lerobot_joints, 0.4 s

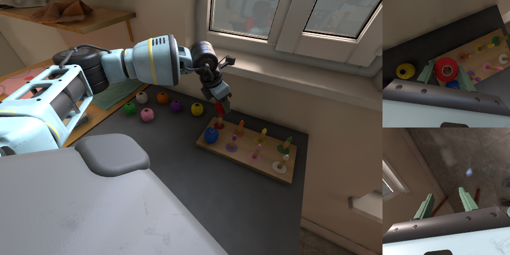R joints 88 84 -121 132 -2 -47 5, 312 -376 655, 48 0 -87, -87 1 -48, 60. L joints 110 59 -81 95 -102 66 17, 616 332 876, 40 -16 -90, -34 -94 1, 53. Torso joints 362. Base. Head 46 46. Camera 186 58 1265, 49 50 -72, 72 -70 0
{"right_j1.pos": 88.1, "right_j2.pos": 84.1, "right_j3.pos": -120.7, "right_j4.pos": 131.8, "right_j5.pos": -2.4, "right_j6.pos": -46.7, "right_j7.pos": 5.3, "right_grip.pos": 55, "left_j1.pos": 110.0, "left_j2.pos": 59.0, "left_j3.pos": -81.0, "left_j4.pos": 95.5, "left_j5.pos": -102.0, "left_j6.pos": 65.8, "left_j7.pos": 17.4, "left_grip.pos": 48, "t1.pos": 362.1, "forward.pos": 0.0, "left.pos": 0.0, "turn_left.pos": 0.0, "pan.pos": 45.8, "tilt.pos": 45.8}

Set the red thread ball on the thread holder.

{"right_j1.pos": 88.1, "right_j2.pos": 84.1, "right_j3.pos": -120.7, "right_j4.pos": 131.8, "right_j5.pos": -2.4, "right_j6.pos": -46.7, "right_j7.pos": 5.3, "right_grip.pos": 55, "left_j1.pos": 109.4, "left_j2.pos": 59.1, "left_j3.pos": -81.2, "left_j4.pos": 95.5, "left_j5.pos": -102.3, "left_j6.pos": 65.1, "left_j7.pos": 17.5, "left_grip.pos": 46, "t1.pos": 362.0, "forward.pos": 0.0, "left.pos": 0.1, "turn_left.pos": 0.0, "pan.pos": 45.8, "tilt.pos": 45.8}
